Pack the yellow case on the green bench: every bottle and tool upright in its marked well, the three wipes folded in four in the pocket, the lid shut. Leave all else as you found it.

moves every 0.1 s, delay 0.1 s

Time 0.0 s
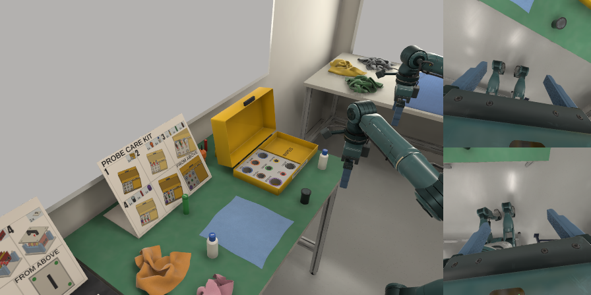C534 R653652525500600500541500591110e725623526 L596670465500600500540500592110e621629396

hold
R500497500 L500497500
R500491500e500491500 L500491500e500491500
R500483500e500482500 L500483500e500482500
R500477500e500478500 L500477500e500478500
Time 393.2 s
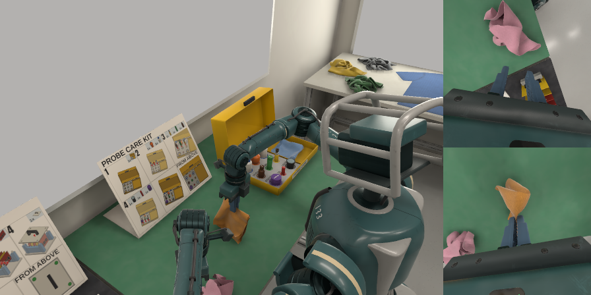C534 R512707470500600500563500578004e571648515 L485699389500600500522500403033e489650315

R504482503
R503486503500502500500
R502491502
R501495502
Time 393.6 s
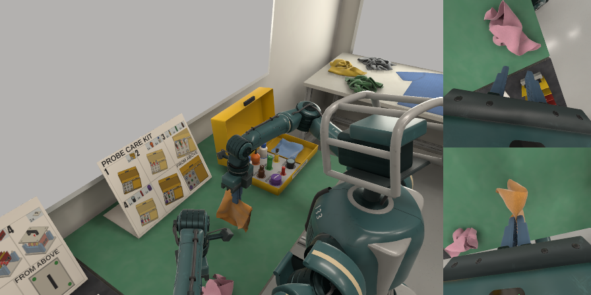C534 R514701471499600500565500576004e573645516 L485699389500600500522500403033e489650315

R501498501
hold
hold
hold
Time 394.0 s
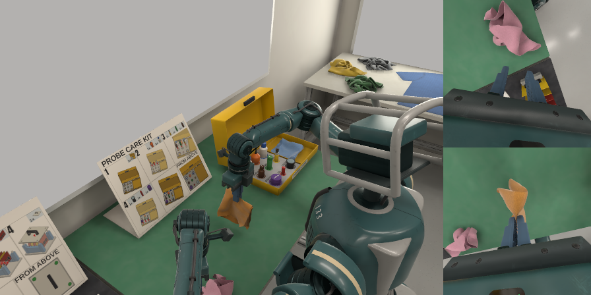C534 R514700471500600500565500576004e574645516 L485699389500600500522500403033e489650315

hold
hold
hold
hold
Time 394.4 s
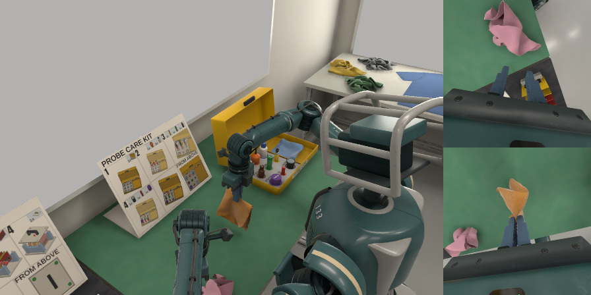C534 R514700471500600500565500576004e574645516 L485699389500600500522500403033e489650315

hold
hold
hold
hold
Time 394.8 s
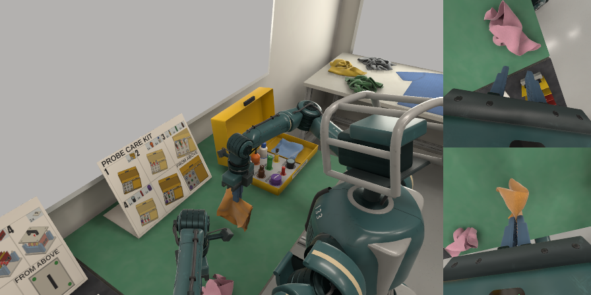C534 R514700471500600500565500576004e574645516 L485699389500600500522500403033e489650315

hold
hold
hold
hold
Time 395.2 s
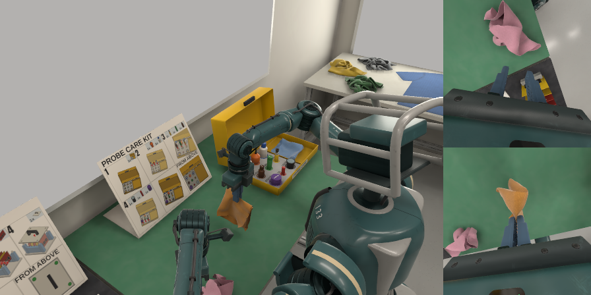C534 R514700471500600500565500576004e574645516 L485699389500600500522500403033e489650315

hold
hold
hold
R501498502500501500500
R504494505
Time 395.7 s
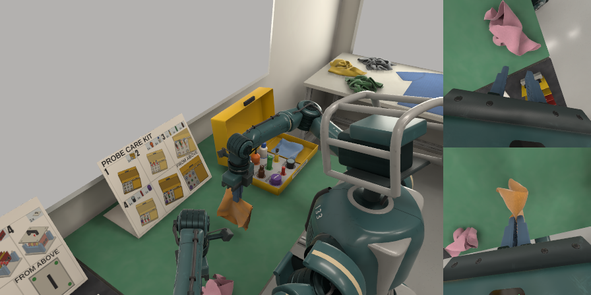C534 R514700471500600500565500576004e574645516 L485699389500600500522500403033e489650315

R508489510501502502500
R511485515502503503500
R515480520502504503500
R518477524502505504500
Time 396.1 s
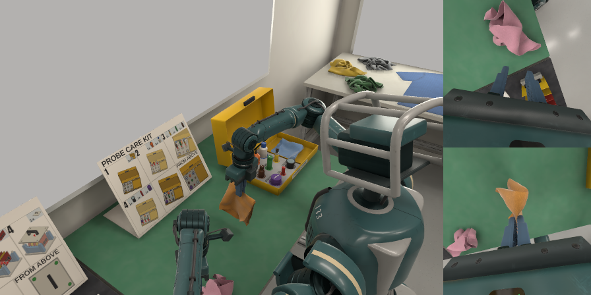C534 R518695477497600502568501574004e582642520 L485699389500600500522500403033e489650315

R519476528503505505500
R520477530503505504500
R520481532502507504500e535494510
R520485533501510504500
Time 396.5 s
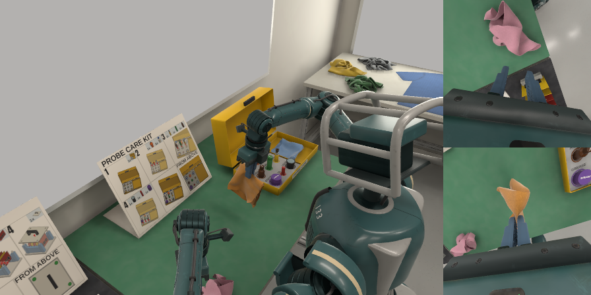C534 R527684489490599507573503568004e597639525 L485699389500600500522500403033e489650315

R519489532500513504500
R517492533499515504500
R517495533498516504500
R518497535498516505500
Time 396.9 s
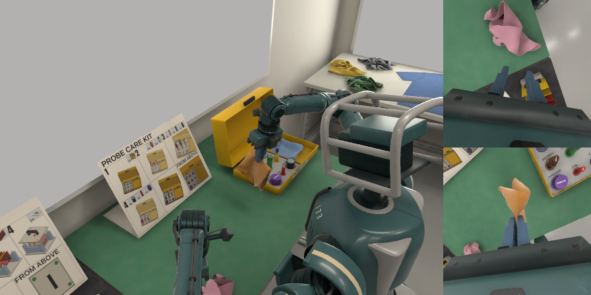C534 R535680504485599509585508551004e612642529 L485699389500600500522500403033e489650315

R518498536499516505500
R518499537499516504500e531507501
R517499537498516504500
R518498537498516505500
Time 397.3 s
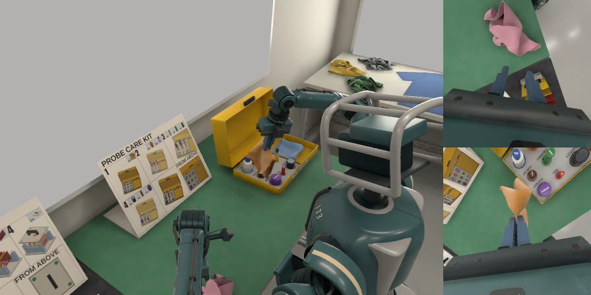C534 R543679520481598511595515528004e626646530 L485699389500600500522500403033e489650315

R518498537499516505500
R518498537499516505500
R517498537498516504500
R518499538498516504500
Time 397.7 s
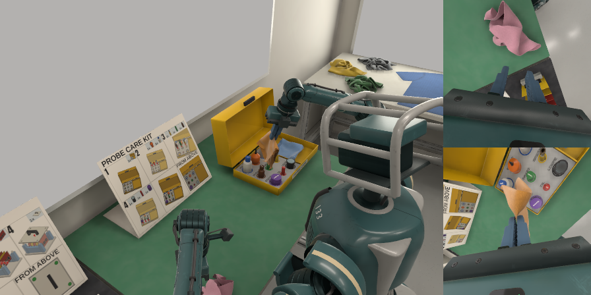C534 R552678537477596513597523504004e636650529 L485699389500600500522500403033e489650315

R518499538499516505500
R517499537499516505500
R516501537499516504500
R515503537498516504500e510502497
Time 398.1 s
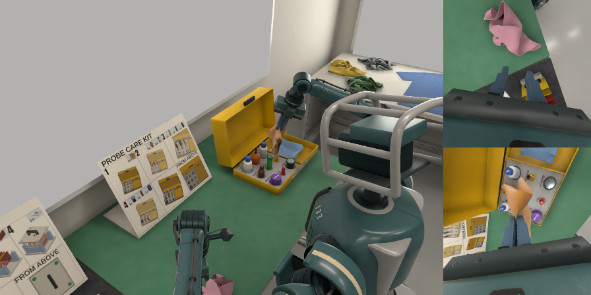C534 R560678553474595517593529480003e642654527 L485699389500600500522500403033e489650315

R513506538499514505500
R511508539499512505500
R510512540499510504500
R508514540500507503500
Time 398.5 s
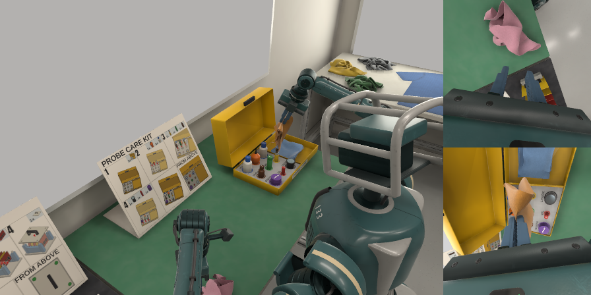C534 R566681570471594520585535460003e644655527 L485699389500600500522500403033e489650315

R506518539500506503500
R504520538499506503500
R503520537500506503500
R502519536500505503500
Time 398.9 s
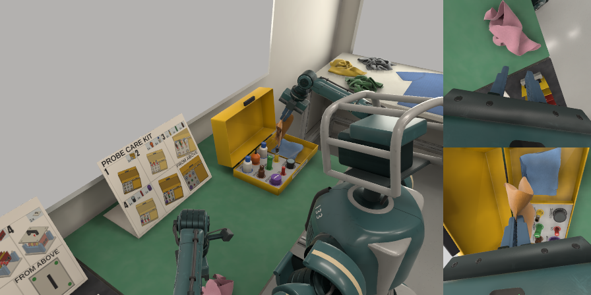C534 R569690588469593522579538452003e640656528 L485699389500600500522500403033e489650315

R502516531500505503500
R501513524500504502500e489498502
R500508515500502502500
R500504510
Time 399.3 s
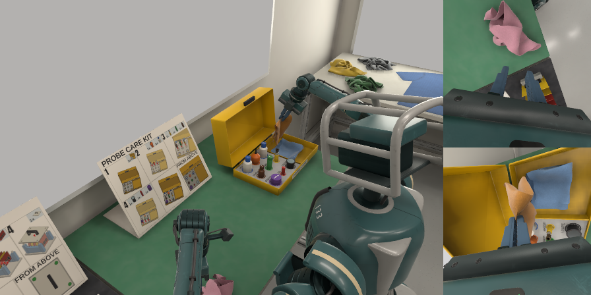C534 R570697600468592524574540446003e635656530 L485698389500600500522500403033e489650315

hold
R499501501501501500500
hold
R500500500500500500500
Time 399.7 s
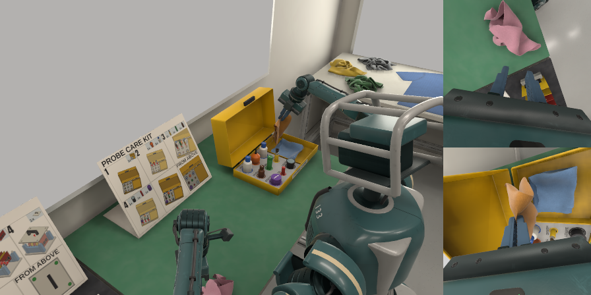C534 R570697602467591525573541446003e635656530 L485699389500600500522500403033e489650315

hold
hold
hold
hold
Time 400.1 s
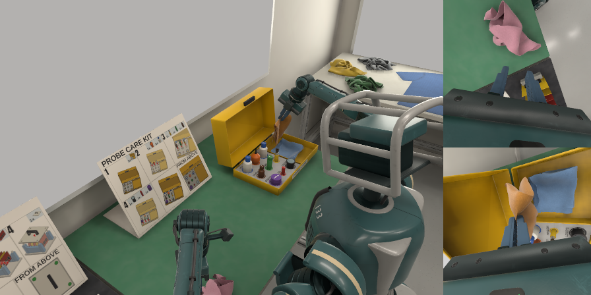C534 R570697602467591524573541446003e634656530 L485699389500600500522500403033e489650315

R500501500
R500503500
R501505499
R501508499
R500511499
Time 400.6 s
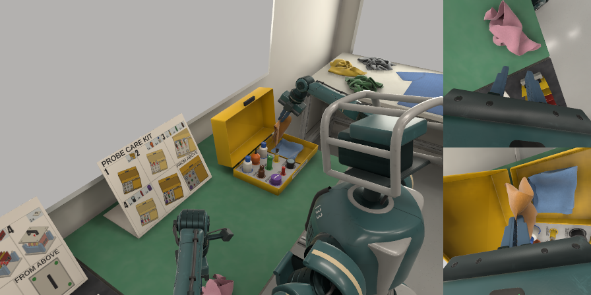C534 R571700601467591525574541446003e635657530 L485699389500600500522500403033e489650315

R500513499
R501514498
R502514497
R505513496
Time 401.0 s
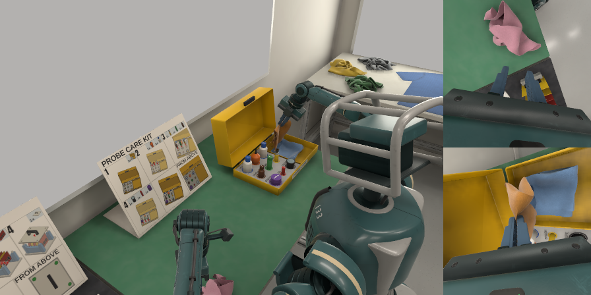C534 R571706601467591525573541446003e637659530 L485699389500600500522500403033e489650315

R508513494
R509511492
R510511492
R511511492
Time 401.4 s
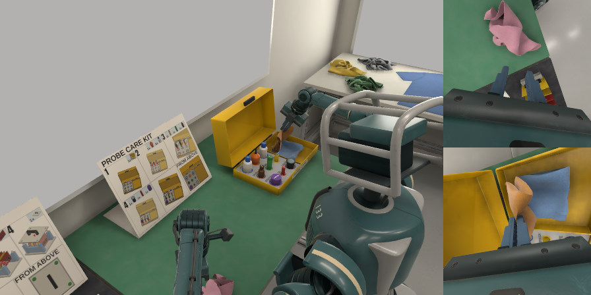C534 R575711597467591525573541446003e642661528 L485699389500600500522500403033e489650315

R510511492500500501500
R510511492
R510511492500500501500
R510511493500500502500
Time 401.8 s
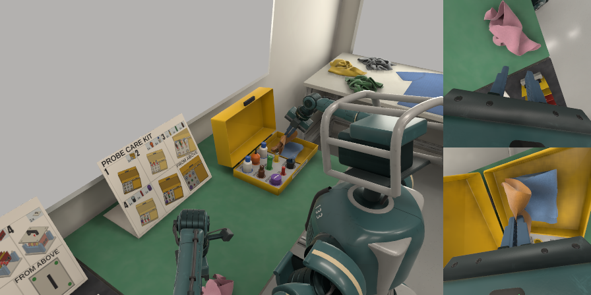C534 R579716594466591525573542446003e649662525 L485699389500600500522500403033e489650315

R510511493
R510512493501500501500
R509511493
R509512492501500501500
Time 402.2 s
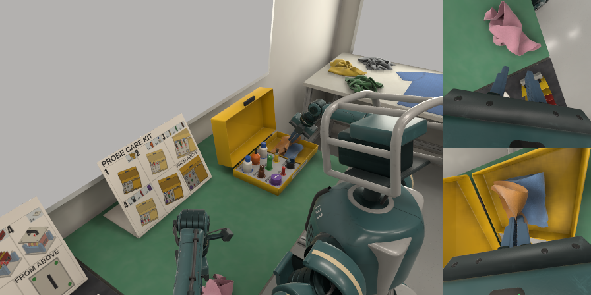C534 R584720591465590527572544447003e654663523 L485699389500600500522500403033e489650315

R510512492
R510512493500500502500
R508511494
R507509495501499501500
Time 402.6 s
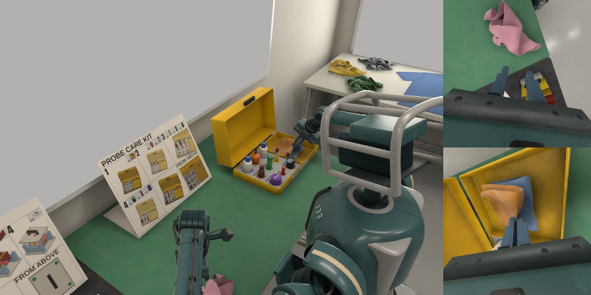C534 R588726588463589527571546447003e659664520 L485699389500600500522500403033e489650315

R505507496
R504505497
R503503498
hold
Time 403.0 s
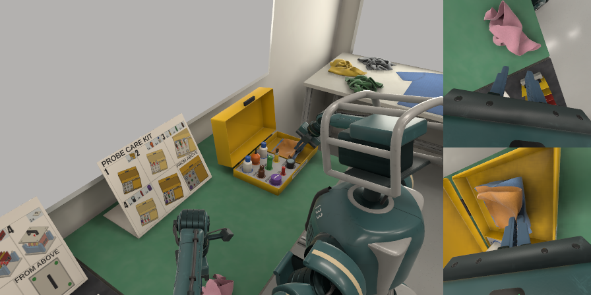C534 R590728586463588528572547448003e661664518 L485699389500600500522500403033e489650315

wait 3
R500500500
R500500500499501498506
R501501499497501496500
R502501499495500494511
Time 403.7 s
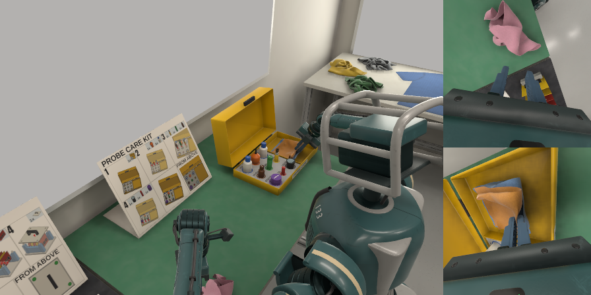C534 R590728586465590527572545447009e660664519 L485699389500600500522500403033e489650315

R503501498494500492500
R504501497493500490507
R505502497492500488500
R505502497492500488500
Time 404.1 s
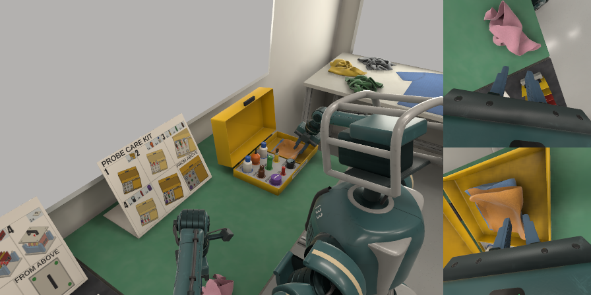C534 R591729585477596517577529443025e654664523 L485699389500600500522500403033e489650315

R507503496493500489500
R509503495493500490500
R507496495495500493500
R504487497497500496500
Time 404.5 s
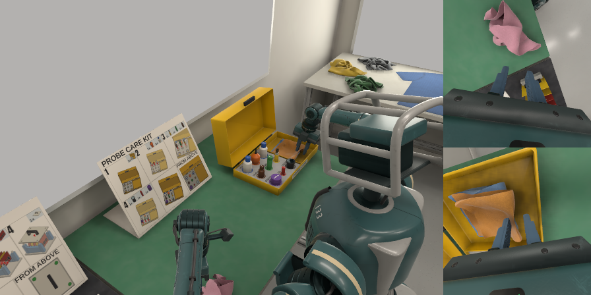C534 R594730583492599506580510441025e649664525 L485699389500600500522500403033e489650315

R502480498499500498500
R500478499500500499503
R497474500
R494470501501500501500
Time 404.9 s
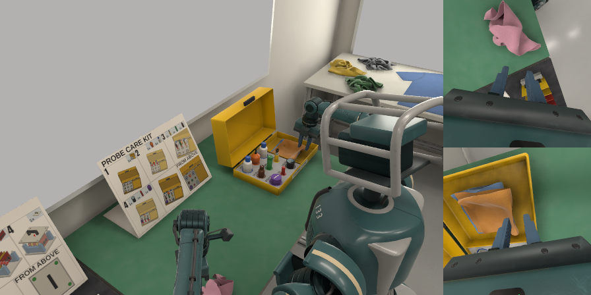C534 R595721582494600504580507440028e649662525 L485699389500600500522500403033e489650315

R492469501
R492470501501500501500e495492502 Le500501500
R493475501501500501500e496492501
R495481500
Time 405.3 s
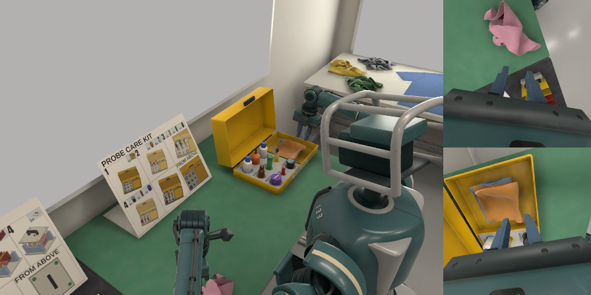C534 R591707583492600506580510441028e647660526 L485699389500600500522500402033e489650315

R496488500500500501500
R497492501
R499496501
R500499500
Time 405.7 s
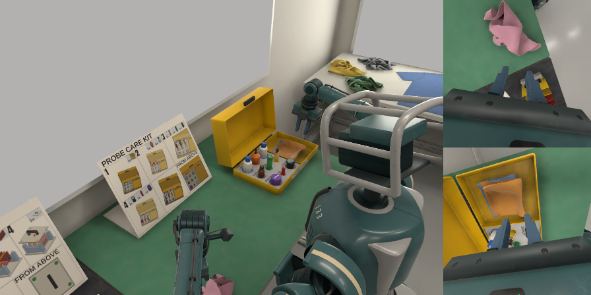C534 R590702583491599506580511441028e646659526 L485699389500600500522500403033e489650315

hold
hold
L500501501
L501502503499502499500
L502503507499504498500
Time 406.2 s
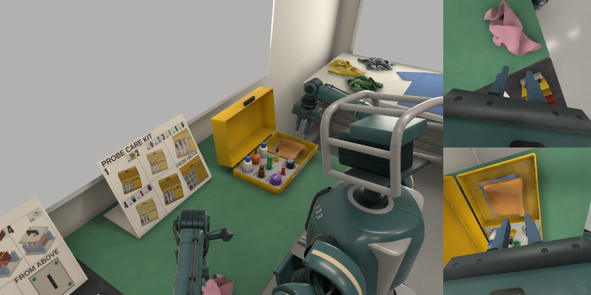C534 R590702583491599506580511441028e646659526 L485699390501600500521500402033e489650316

L502505510499506497500
L503507512498509496500
L503508514498511495500
L504509517498511495500
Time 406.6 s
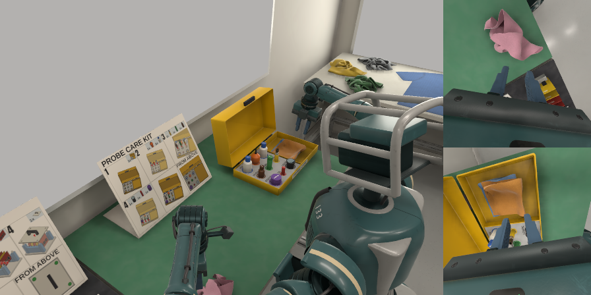C534 R590702583491599506580511441028e646659526 L487702395507600497508496400033e485647322

L504510517498512495500
L504510517499512494500
L504509517499512494500
L504509517498512495500e491493526
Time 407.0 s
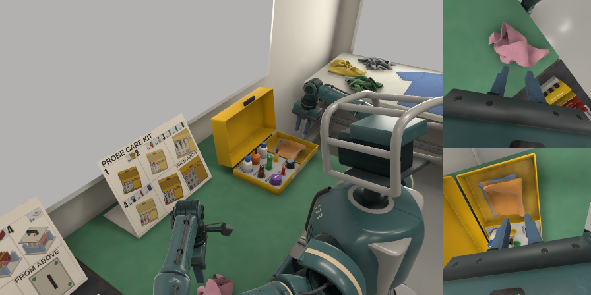C534 R590702583491599506580511441028e646659526 L488706403514599492490494401033e480646332

L504509517498512495500
L503509517498512494500
L504510516498512494500
L504511516498512495500
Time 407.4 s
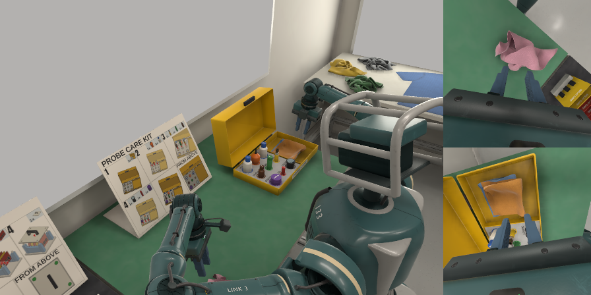C534 R590702583491599506580511441028e646659526 L490710410521597485471492405033e476644344

L505512517499512494500
L505514517499511493500
L505516517500511493497
L505516516500511493500
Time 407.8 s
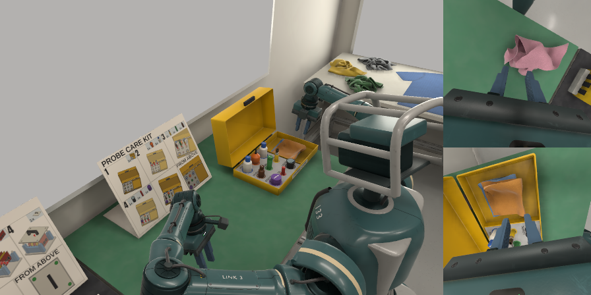C534 R590702583491599506580511441028e646659526 L492716417527594479454494412030e473648356

L505515515500509493500
L504513512500508494500
L503511510500506496500
L502507507500504498500e500502511
